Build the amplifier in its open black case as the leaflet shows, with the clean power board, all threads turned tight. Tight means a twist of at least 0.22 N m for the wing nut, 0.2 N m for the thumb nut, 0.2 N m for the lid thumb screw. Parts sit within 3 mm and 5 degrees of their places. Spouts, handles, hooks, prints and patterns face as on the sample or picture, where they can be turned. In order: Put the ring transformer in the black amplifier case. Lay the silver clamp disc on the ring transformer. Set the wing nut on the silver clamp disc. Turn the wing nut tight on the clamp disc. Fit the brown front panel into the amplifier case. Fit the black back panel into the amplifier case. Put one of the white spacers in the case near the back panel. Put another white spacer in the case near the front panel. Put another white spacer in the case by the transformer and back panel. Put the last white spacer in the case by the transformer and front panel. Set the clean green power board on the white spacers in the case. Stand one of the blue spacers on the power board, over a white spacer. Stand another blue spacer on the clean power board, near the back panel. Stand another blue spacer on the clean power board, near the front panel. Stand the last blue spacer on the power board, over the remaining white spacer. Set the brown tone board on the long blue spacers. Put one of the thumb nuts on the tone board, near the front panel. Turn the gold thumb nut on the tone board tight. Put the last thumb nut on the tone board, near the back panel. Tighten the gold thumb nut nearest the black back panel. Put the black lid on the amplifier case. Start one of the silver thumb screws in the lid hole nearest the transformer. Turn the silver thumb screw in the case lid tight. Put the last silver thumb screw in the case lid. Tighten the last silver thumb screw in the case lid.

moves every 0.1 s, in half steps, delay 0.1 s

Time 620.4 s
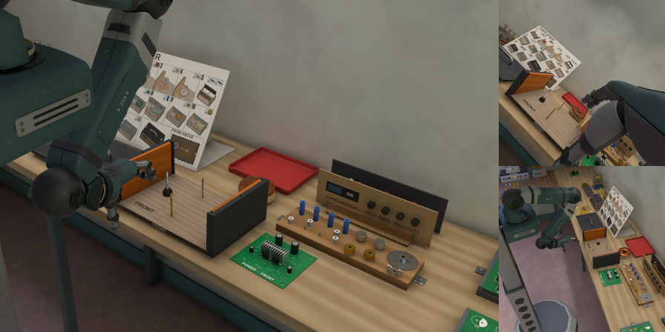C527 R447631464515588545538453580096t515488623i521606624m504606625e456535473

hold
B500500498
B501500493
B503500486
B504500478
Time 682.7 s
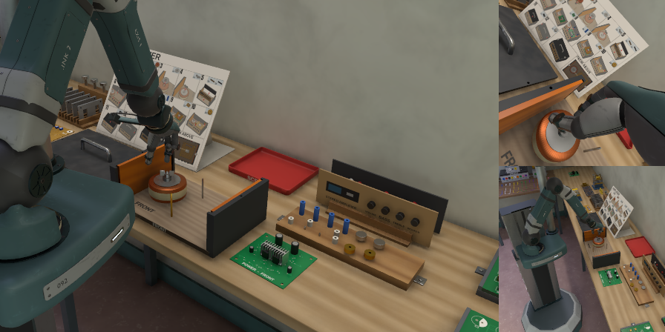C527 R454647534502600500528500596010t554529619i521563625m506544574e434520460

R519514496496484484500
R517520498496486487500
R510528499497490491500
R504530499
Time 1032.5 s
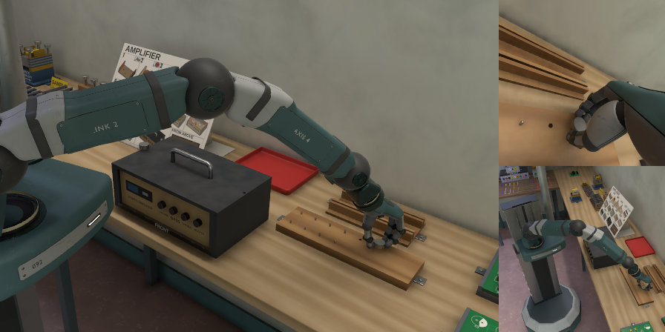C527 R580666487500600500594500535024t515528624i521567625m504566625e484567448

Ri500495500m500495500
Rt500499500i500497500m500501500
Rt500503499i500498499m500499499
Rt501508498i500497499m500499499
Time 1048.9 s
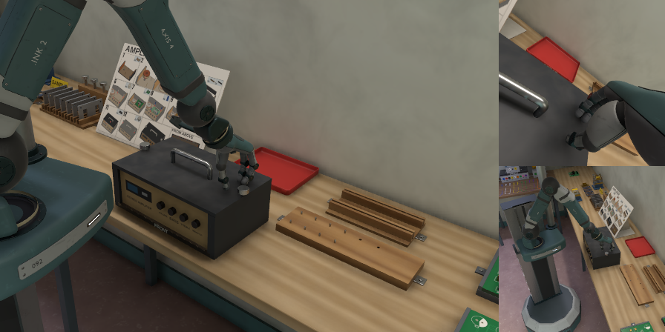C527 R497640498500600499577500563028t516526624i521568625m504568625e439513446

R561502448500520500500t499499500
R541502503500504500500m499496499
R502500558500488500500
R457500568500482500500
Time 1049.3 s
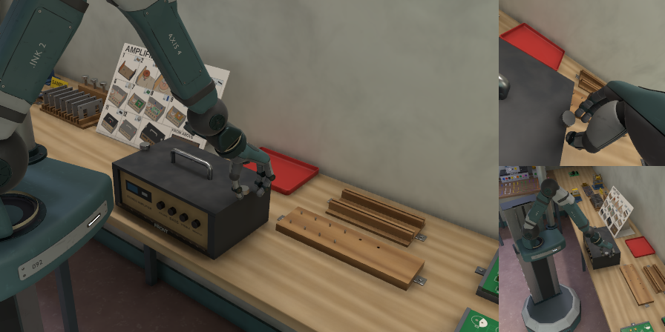C527 R505640494500600500582500558030t514524624i521568625m504568625e443515446

R435498547500482500500t506506500
R459498491500496500500t505507500
R503498442501512499500t501502500
R545500431500520500500
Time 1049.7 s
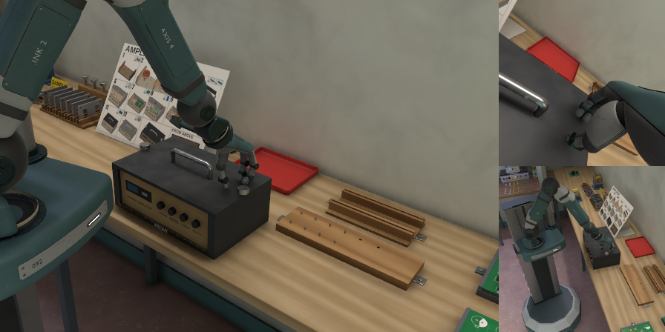C527 R497640498500600500578500563028t515525624i521568625m504568625e439513446

R561502448499518501500
R541502503500504500500i499498500
R502500558500490500500
R458500569500482500500
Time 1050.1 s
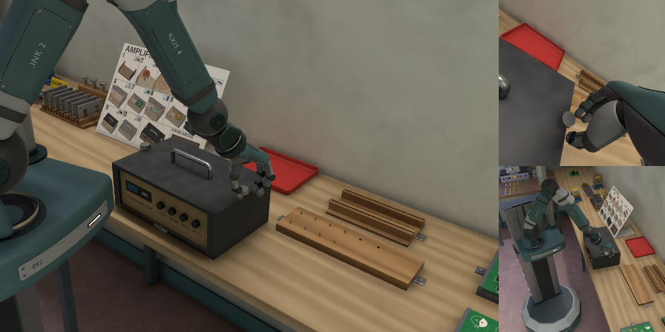C527 R505640494500600500582500558030t513524624i521568626m504568625e442515446

R433496551500482500500t509505500
R460478518500492500500t508508499
R502460485500504500500t502503500
R525458468500510500500t500501500
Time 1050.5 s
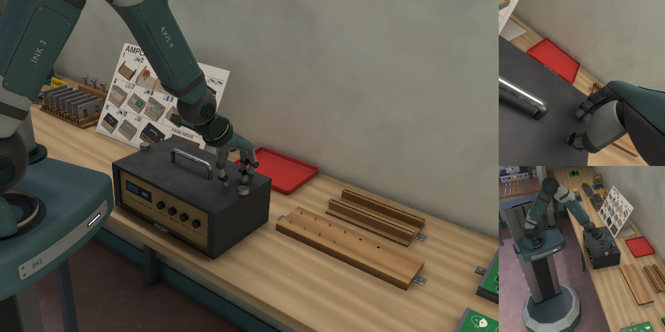C527 R497637502500600500576500565028t516525624i521568626m504568625e437512446

R527466470500510500500
R518480481
hold
hold
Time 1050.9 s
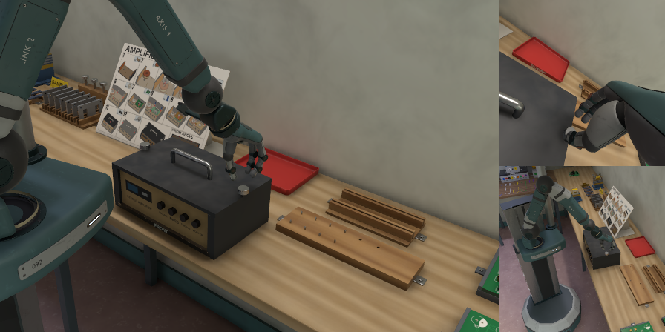C527 R501631497500600500580500561027t515526624i521568626m504568625e435511442

hold
Ri500501500
Rt500495501i500506501m500497498
Rt499484502i498518502m501484486
Rt500472501i496529500m502475467
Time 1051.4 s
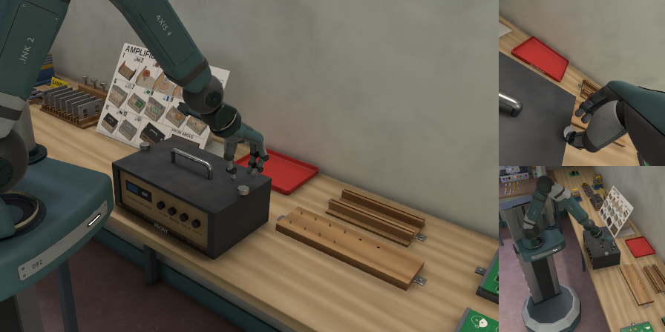C527 R501631496500600500580500561033t515521625i521575627m504563622e435511442

Rt500469498i495530497m502481461
Rt500476497i496521496m501491465
Rt500486497m501498482
Rm500498493
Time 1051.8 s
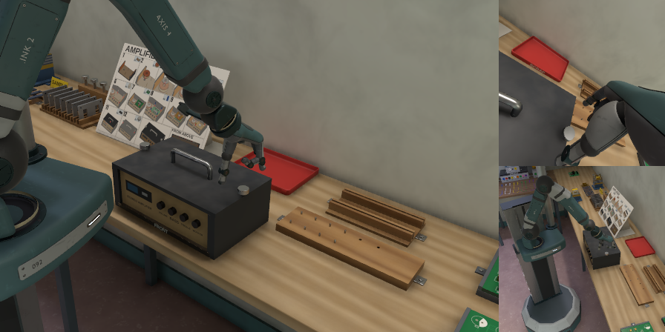C527 R501631496500600500580500561070t515489624i515605624m506543578e435511442

Rm500500496
Rt500505501i500494502
Rt500511502i500488502
Rt500514501
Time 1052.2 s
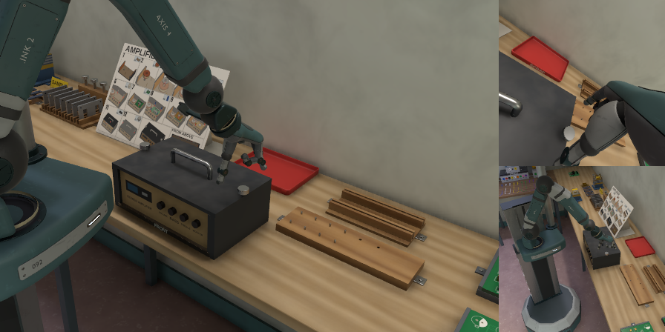C527 R501631496500600500580500561064t515493624i515600625m506543575e435511442

Rt500513500i500488500
Rt500510499i500490499
Rt500511500i500490500
Rt500514500i500489500
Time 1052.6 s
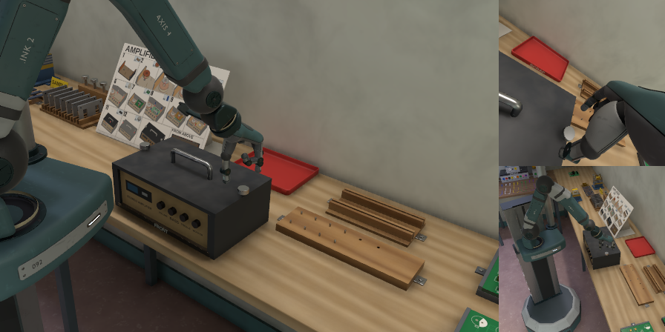C527 R501631496500600500580500561043t515507624i515586625m506543575e435511442

Rt500513500i500488500
Rt500510500i500488500
Rt500509500i500489500
Ri500495500
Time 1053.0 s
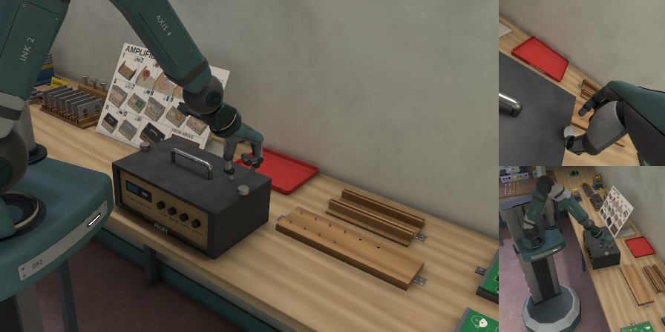C527 R501631496500600500580500561022t515521624i515572626m506543574e435511442

Rt500502500i500496500
Rt500499500
Rt501506498i501491498m500500499
Rt500501500i499499500m500501500
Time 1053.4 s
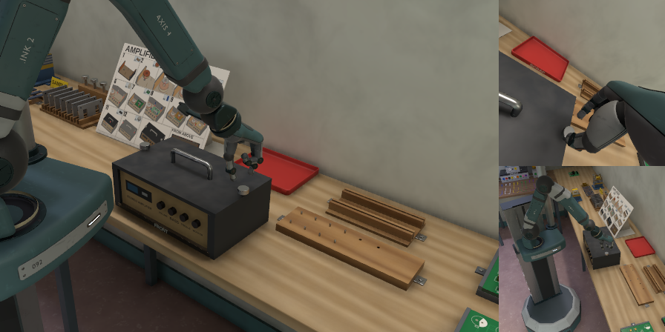C527 R501631496500600500580500561017t515524624i516568625m506543574e435511442

Rt501508498i501493498m500500499
Rt500499501i499504501m500500501
hold
R500502500
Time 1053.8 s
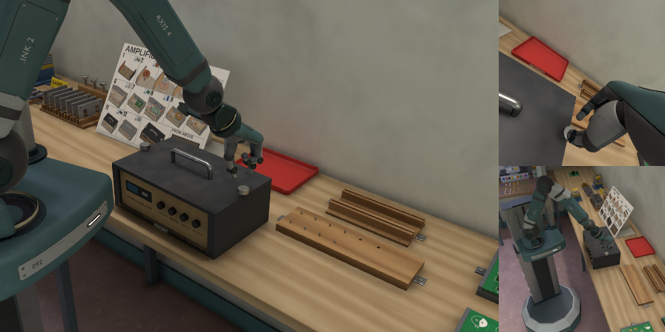C527 R501631496500600500580500561013t516527624i516567625m506543574e435511442

R500508497
R502516496500502500500
R500522494
R500524494
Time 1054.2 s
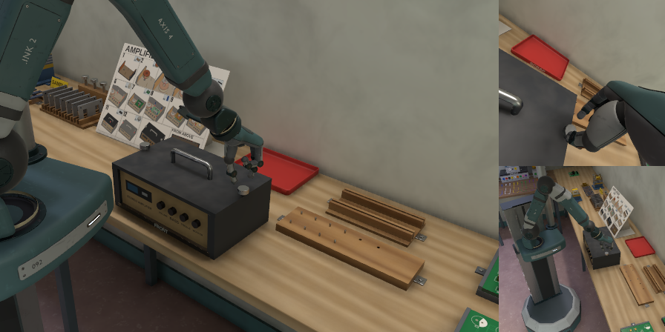C527 R501634496500600500580500560016t515526625i515568626m506543575e437512443

R500522494
R502522496500502500500
R502520496
R500516497
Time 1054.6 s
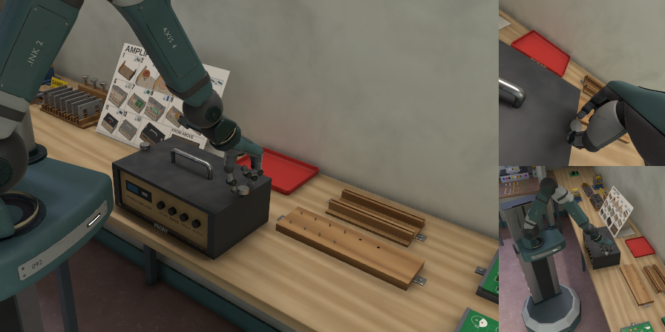C527 R502639495500600500581500559016t515525625i515568626m506543575e440514445

R500510497
R499504499
hold
hold
Rt500506500i500494500
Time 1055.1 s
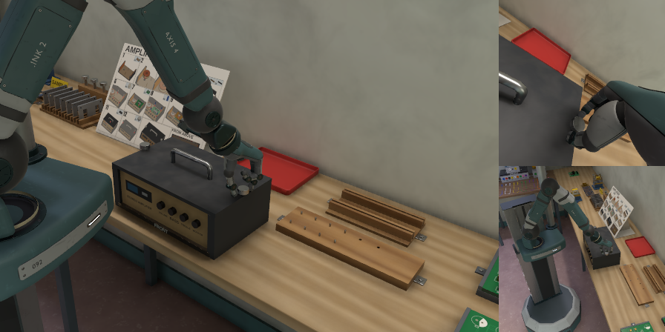C527 R501640495500600500581500559016t515525625i515568626m506543575e441514445

hold
Rt500506500i500494500
Rt500501500i500497499
Rt500506498i501491497m500500499
Rt501512496i502485495m500500497
Rt501516495i503481494
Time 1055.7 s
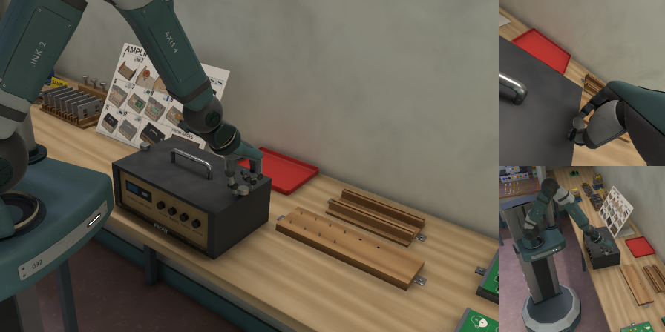C527 R502640495500600500581500559010t515530625i515565626m506543574e441514445

Rm500500497
Rm500500497
Rm500500497
Ri502483495m500500497
hold
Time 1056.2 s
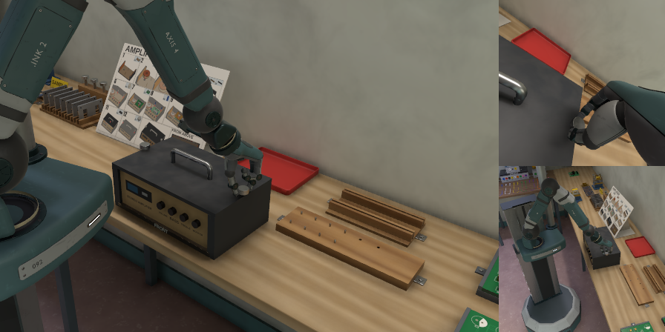C527 R502640495500600500581500559009t516531624i515565626m506544568e441514446

Rm500500497
hold
hold
Rm500500497
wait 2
Rm500501498
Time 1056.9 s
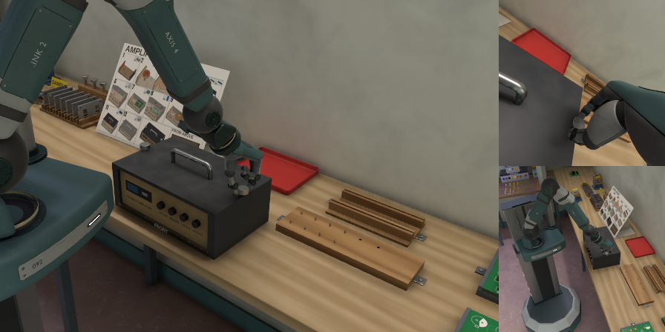C527 R502640495500600500581500559009t515531624i515565626m506544564e441514446

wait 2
Rt501508498i502492498m500499502
Rt500496500i500504500m500499503
Rt498495500i501505500m500499504
Rt493497500i506503500m500500503
Rt488501500i512498500m500500503
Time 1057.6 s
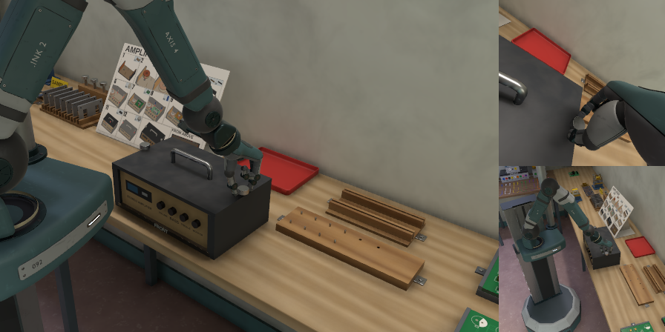C527 R501640495500600500581500559014t515527624i516568626m506544566e441514445

Rt486506500i514494500
Rt490508500i510492500m500500502
Rt499510500i502490499
Rt508514499i495486497
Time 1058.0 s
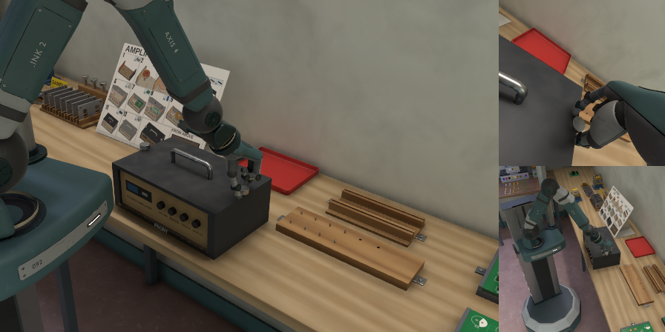C527 R501640495500600500581500559006t500532624i530563626m506544569e441514445

Rt512516497i492484494m500500501
Rt514510498i494489496
Ri494489496
Rt514511498i494489496
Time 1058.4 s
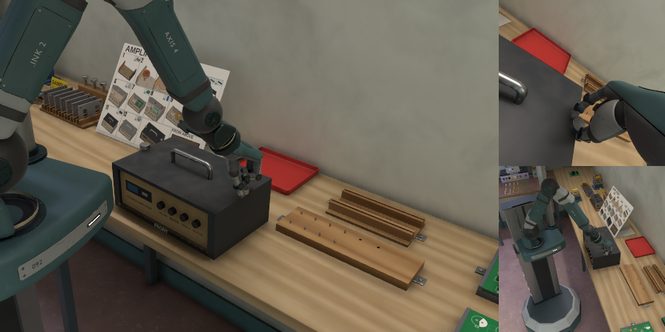C527 R501640495500600500581500559000t503536624i527558625m506544570e441514445

Rt514512497i493489495m500500501
Rt515513496
Rt516513495i494488494
Rt517514495i495487495
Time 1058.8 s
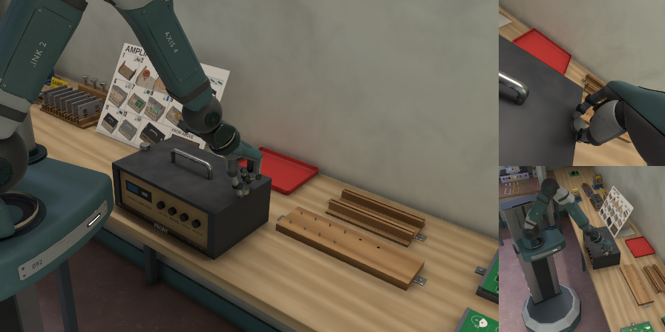C527 R501640495500600500580500560003t502534624i523560625m506544570e441514446

Rt518515495
hold
Rt513497501i496504500
Rt512495501i496507500
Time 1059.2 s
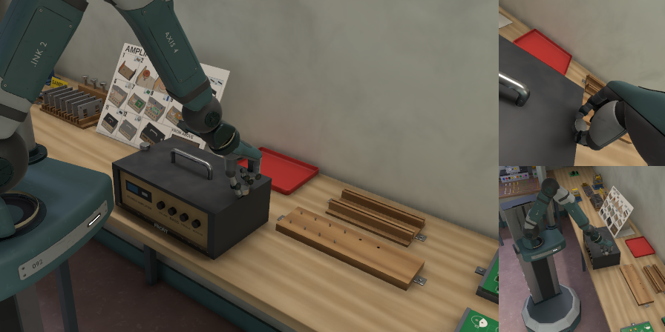C527 R501640496500600500580500560006t504532623i518562625m506544571e441514446

R503498492500502500500t511495501i498507500
Rt499497500i503504500
Rt491500500i510500500
Rt486505500i513495500
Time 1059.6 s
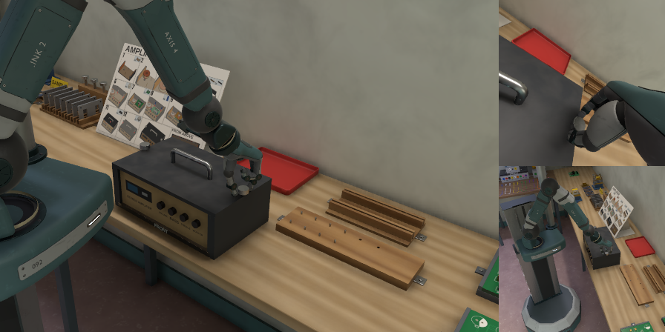C527 R501640495500600500581500559015t513527624i517569626m506544571e441514445

Rt487507500i512493500
Rt494509500i505491500
Rt505513499i498488498
Rt512516498i493484496
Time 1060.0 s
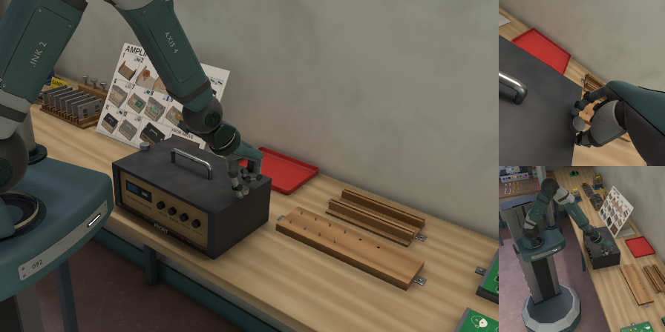C527 R501640495500600500581500559004t500534624i530561626m506544571e441514445

Rt514511499i493488496
hold
Rt514511497
Ri494488495
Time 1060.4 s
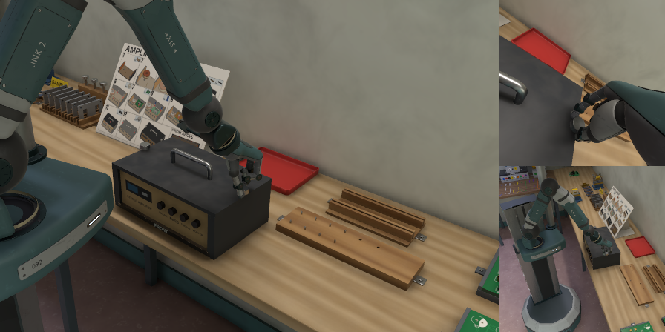C527 R501640495500600500581500559001t503536625i527559626m506544571e441514445

Rt515512496i494488494
Rt516513495i494488494
Ri494487494
Rt517514495
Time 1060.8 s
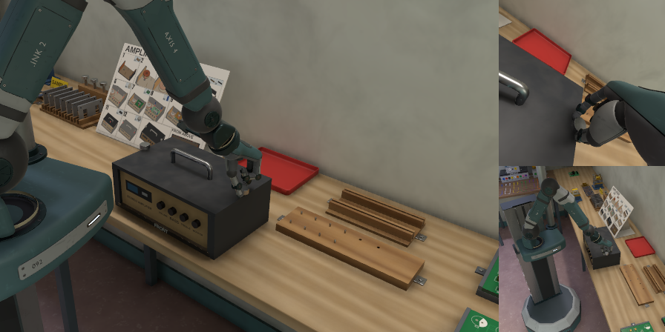C527 R501640495500600500580500560003t503534623i523561625m506544571e441514446

Rt517515495i496486495
Rt513515496
Rt513508499i498493498
Rt512498501i497503500
